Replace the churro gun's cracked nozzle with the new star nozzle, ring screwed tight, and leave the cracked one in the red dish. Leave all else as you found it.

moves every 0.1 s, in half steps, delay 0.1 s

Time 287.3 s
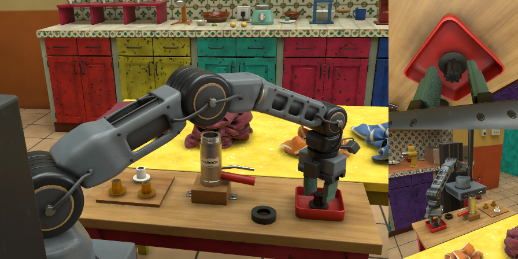C521 R573635480500600500564500424040e502559442

R442424484500494500500
R413452475500492500506
R397476471500490500500
R393488471500488500500
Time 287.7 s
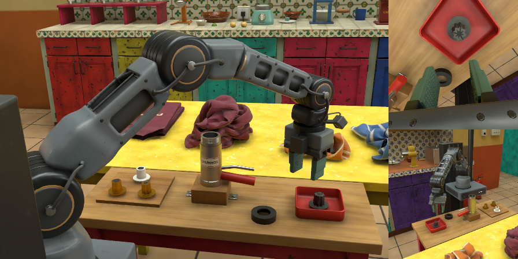C521 R561619477501600500568500426046e492540438

R392494473499488502500
R393494471499490502505
R390494472499490502500
R390496476499490502503
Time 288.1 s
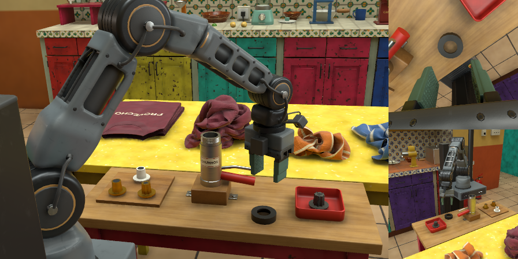C521 R538617471501600500574500432051e476524432

R390500485499488502500
R387502493499488502500
R389506508500488500500
R391510520502490501505
